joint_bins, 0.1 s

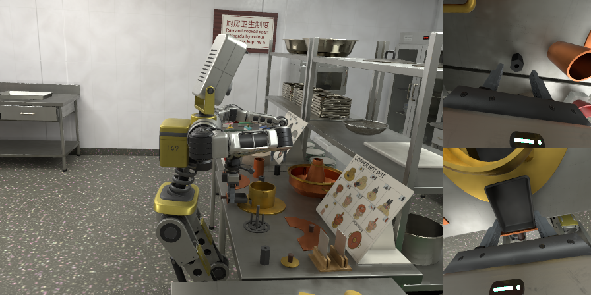R joints 94 -17 -114 114 -98 66 126, 168 90 36, 0 0 -100, 11 -99 0, 65. L joints 78 74 -84 74 -91 83 -89, 434 524 93, 0 -1 -100, -100 -2 0, 56. Torso joints 402. Base. Camera 110 -1441 690, 0 96 -27, 100 1 5

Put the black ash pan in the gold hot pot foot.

128 129 130 125 132 129 125 128 130 128 129 128 128 130 128 130 124 128 128 128
